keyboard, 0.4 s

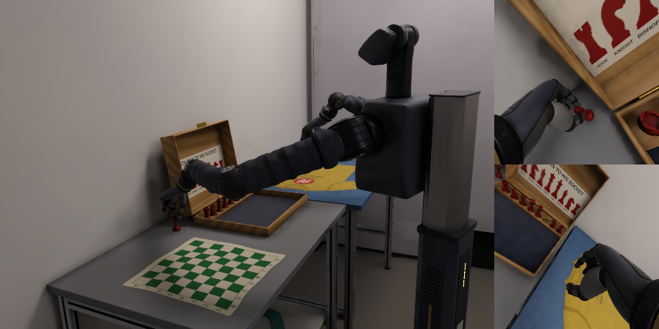R 255 386 1772, 0 100 -1, -90 0 44, 22, tips 15 21 124, 15 73 125, 6 43 74, -10 40 66, -21 39 59. L -287 553 1467, -5 100 3, 89 5 -46, 4, tips 15 -33 124, 16 -61 125, 7 -44 69, -10 -40 61, -21 -40 55. Base. Camera 608, -1 24 97, 100 4 0

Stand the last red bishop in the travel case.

L> d1 r21 s1 x4 middle 0 0 -4 ring 0 0 -3 little -1 -1 -3
